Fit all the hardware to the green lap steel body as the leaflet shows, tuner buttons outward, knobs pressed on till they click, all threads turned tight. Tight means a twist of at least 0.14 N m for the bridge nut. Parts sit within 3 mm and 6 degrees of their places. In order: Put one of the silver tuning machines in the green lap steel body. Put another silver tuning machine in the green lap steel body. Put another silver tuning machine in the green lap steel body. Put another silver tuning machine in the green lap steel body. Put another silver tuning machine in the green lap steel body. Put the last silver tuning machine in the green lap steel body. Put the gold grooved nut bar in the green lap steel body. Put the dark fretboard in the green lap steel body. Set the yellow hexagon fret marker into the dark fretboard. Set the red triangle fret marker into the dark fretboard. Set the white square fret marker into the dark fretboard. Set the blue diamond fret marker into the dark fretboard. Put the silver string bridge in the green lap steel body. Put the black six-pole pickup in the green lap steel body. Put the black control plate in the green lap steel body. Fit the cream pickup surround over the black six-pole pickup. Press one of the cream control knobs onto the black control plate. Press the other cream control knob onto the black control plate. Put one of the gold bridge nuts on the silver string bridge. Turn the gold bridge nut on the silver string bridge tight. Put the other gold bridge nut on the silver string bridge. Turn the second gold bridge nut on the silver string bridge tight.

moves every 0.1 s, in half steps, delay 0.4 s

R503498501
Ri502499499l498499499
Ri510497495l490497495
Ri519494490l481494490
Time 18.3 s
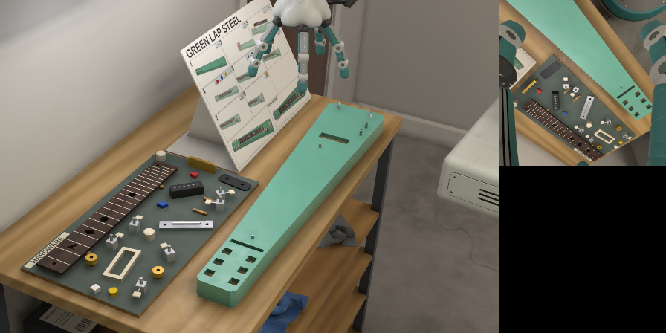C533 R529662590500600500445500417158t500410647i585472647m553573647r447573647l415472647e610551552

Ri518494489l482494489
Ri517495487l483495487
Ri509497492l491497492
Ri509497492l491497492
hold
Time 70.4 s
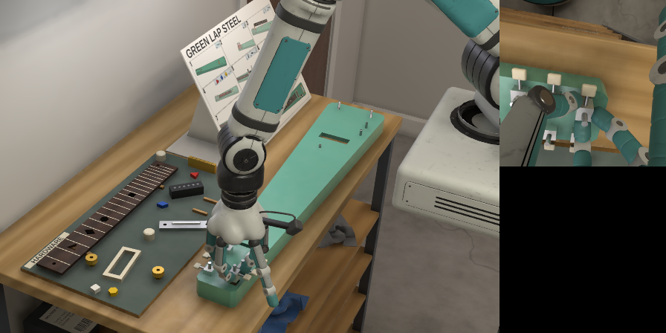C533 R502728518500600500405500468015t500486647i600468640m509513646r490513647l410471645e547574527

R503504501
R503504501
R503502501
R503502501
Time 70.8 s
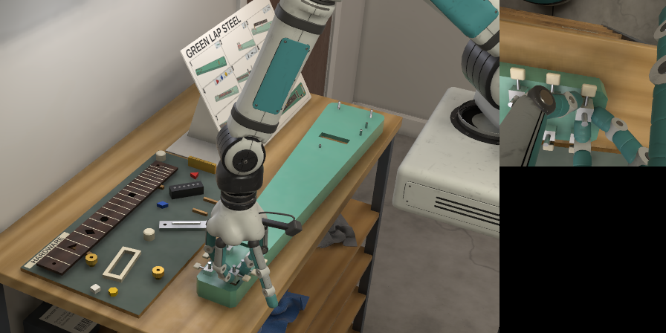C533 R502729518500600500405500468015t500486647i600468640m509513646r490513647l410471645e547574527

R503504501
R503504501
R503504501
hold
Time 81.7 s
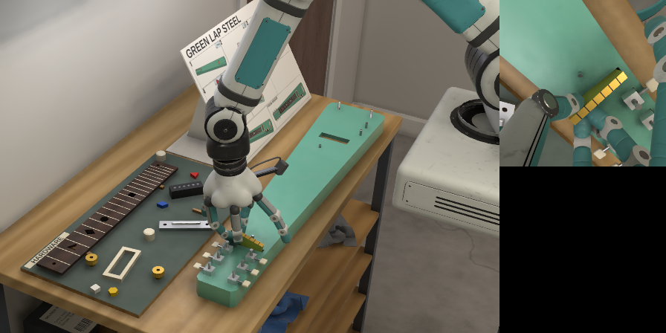C533 R503729546511599503448508415006t500488647i589471645m507508646r494508647l410471645e543577542

R501502502494502485500
R501502502494500485500
R501502502496500484500
R501500502497500488500
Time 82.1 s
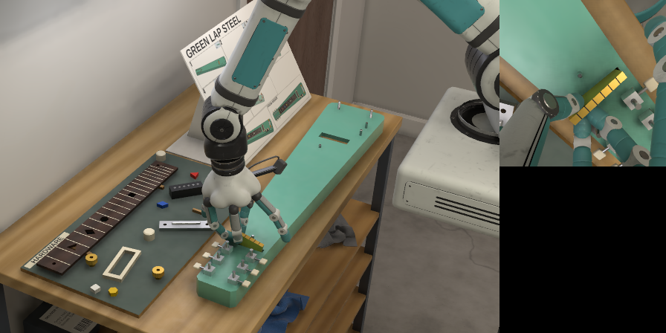C533 R503729546514599502448509415006t500488647i589471645m507508646r493508647l410471645e542578543

R503496501498500494500
hold
R503498501
R503500501
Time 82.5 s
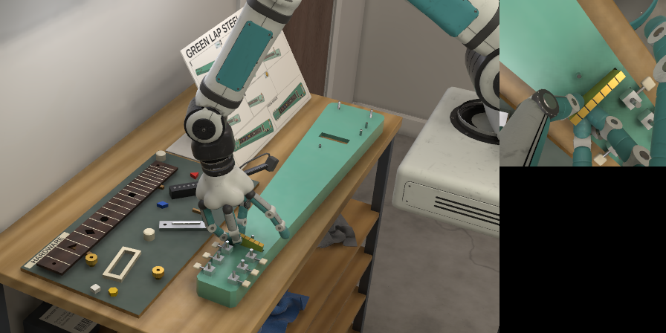C533 R502730546525597498449511415006t500488647i589471645m507508646r493508647l410471645e539582544

R503502501
hold
hold
R503502501t500507496m498498498r501494497
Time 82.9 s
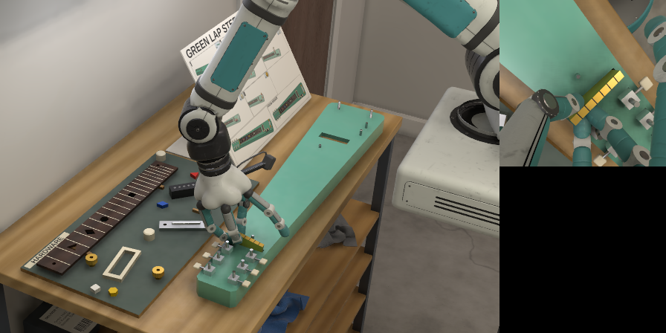C533 R502730546528596497449512415006t500488647i589471645m507508646r493508647l410471645e538583545

Rt500502499m499499500r500498499
R503502501t500499500m500501500r499500500
Rr499500500
Rt500499500m500501500r499501500
Rm501501500
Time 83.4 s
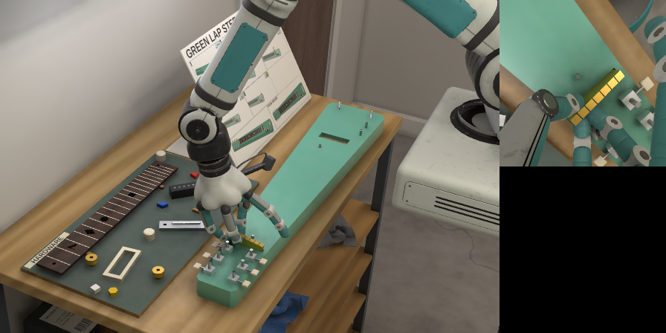C533 R502730546528596497449512415006t500488647i589471645m507508646r493508646l410471645e538583545

Rt500499500i502500499m501501500r499502500l498500499
Rr499502500
Rr499501500
hold
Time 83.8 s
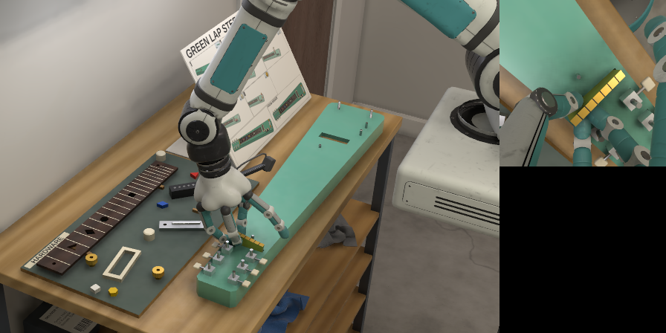C533 R502731546528596497449512415009t500487647i589471645m507509646r493509647l410471645e538583545

hold
hold
Rt500498500m501501500r499501500
R503496501
R503494501500498506500
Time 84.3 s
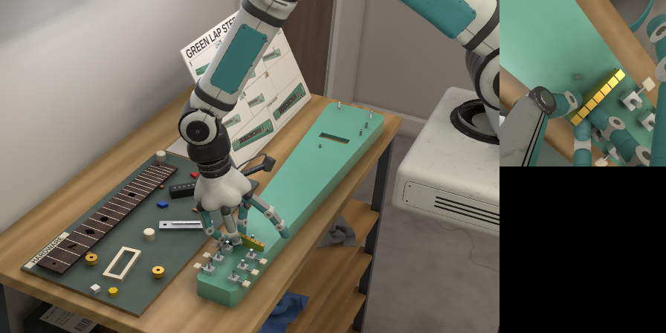C533 R502731546528596497449512415012t500486647i590471644m508510646r492511647l409471644e538583545

R504490500502496514500t500500499i509497496m500501500r499501500l491497495
R506490500502494521500i512496493m500502500l487495492
R509492501503494523500i515495490r500501500l487495492
R509494501501492523500i512496491l488496491
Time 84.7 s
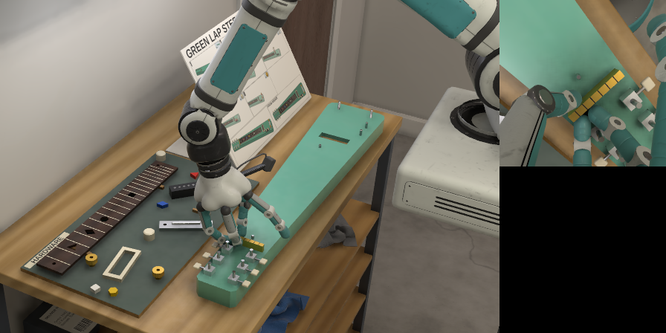C533 R502731546528596497449512415014t500484647i590471644m509511646r491511646l409471644e538583545

R506494500501492523500i509497493l491497492
R506496500502494521500i506498495
R504498500502496516500l496499497
R504500500502498510500i502499498
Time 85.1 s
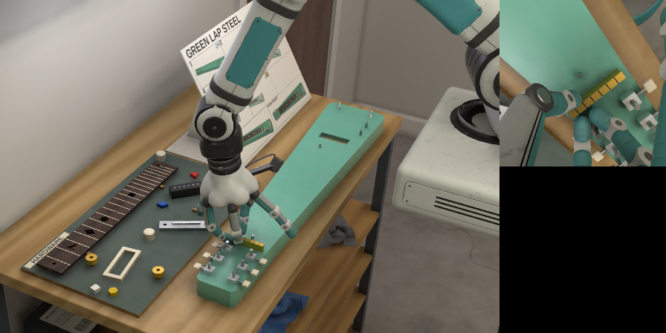C533 R503730546517599499451507413015t500484646i600468639m509512646r490512646l399467639e542578544

hold
hold
R495480504500504500500t500498500m502502500r499502500
R483464511498514501500t500494500m504505500r497505500
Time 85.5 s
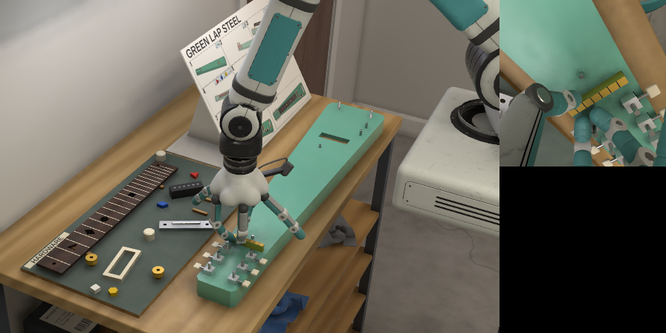C533 R503729546500600501455501411016t500484646i611464630m509513646r491513646l388464630e546574543

R455470523498534501500t500491500m505507500r495507500
R426486535500554500500t500490500m506509500r493509500
R404498546499568498500t500489500m507509500r493509500
R395500550498574501500t500489500m507510500r493510500
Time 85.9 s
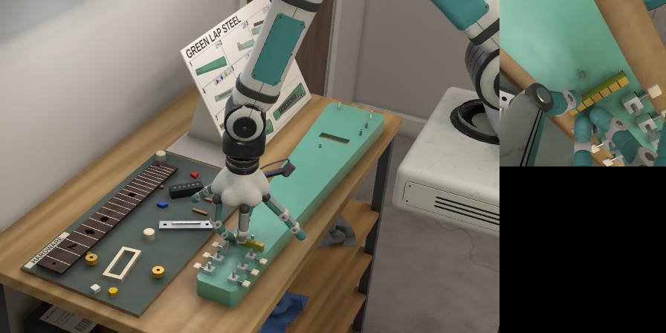C533 R503728546498600501454500411017t500484646i612463629m509513646r491513646l387464629e547573543

R394498553498578501500t500489500m507510500r493510500
R393496551500578500500t500489500m507510500r493510500
R393496551500578500500t500491500m506508500r494508500
R393500551501578502500
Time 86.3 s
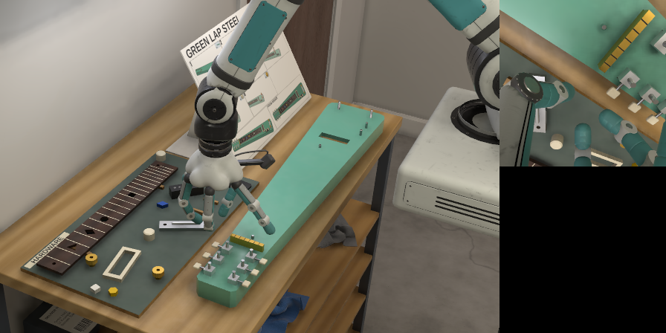C533 R488724553499600501426500433039t500472646i612463629m516522646r484522646l387464629e544576547

R397502549501576502500
R403506547499572503500
R420522537499558503500
R442542528499542503500
